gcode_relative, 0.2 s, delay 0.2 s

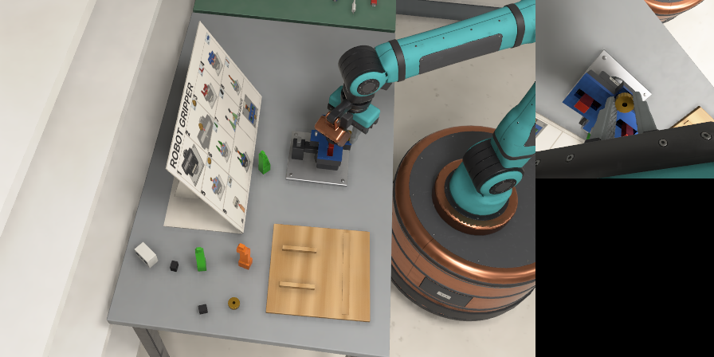R 544 -54 941, 0 0 -100, -50 87 0, 24. Camera 1012 660 2082, -18 -49 -85, -95 32 2

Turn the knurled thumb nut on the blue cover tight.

G91 G1 X0.2 Y0.1 Z1.0 A0.0 B0.0 C-23.6 S0.5
